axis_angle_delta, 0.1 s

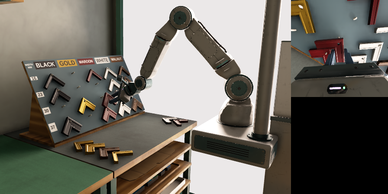R 679 117 142, 88 3 -47, 35 -69 63, 29. Camera -277 1203 449, 55 -81 -20, -82 -57 1

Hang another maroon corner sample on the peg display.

position: 0.4 0.7 0.4; rotation: 0.35 0.01 -0.94 0.1; gripper: 0.0
